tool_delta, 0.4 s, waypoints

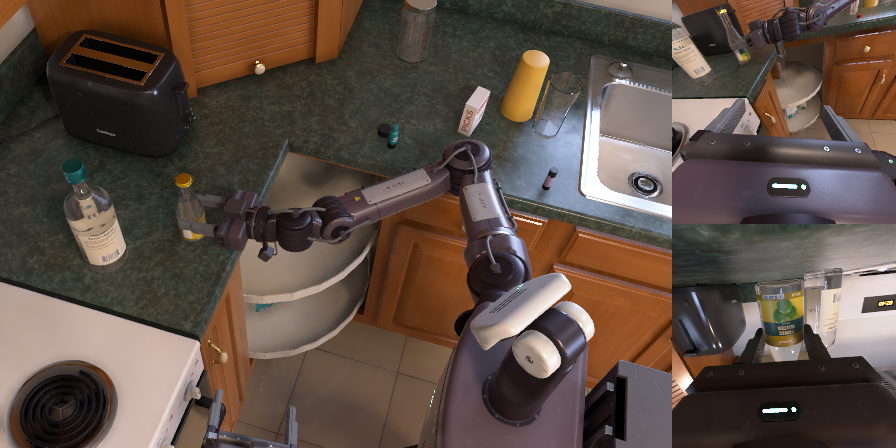R -214 1027 776, -97 8 22, -22 0 -98, 53. L -65 1032 394, 0 31 95, 95 29 -10, 110. Camera 1494, 5 80 59, 100 -6 0

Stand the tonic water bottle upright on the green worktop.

R505500500500500500490 L500500500500500500500
